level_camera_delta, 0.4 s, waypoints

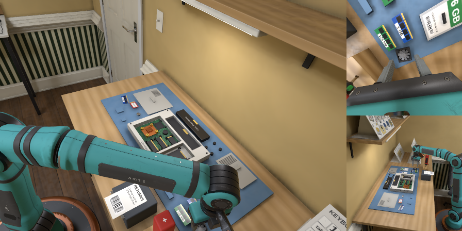R 150 675 261, 0 100 1, 95 0 32, 54. Base. Camera 743, 6 67 74, 100 -8 0

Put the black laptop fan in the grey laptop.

R500544498499500500500 B500500500
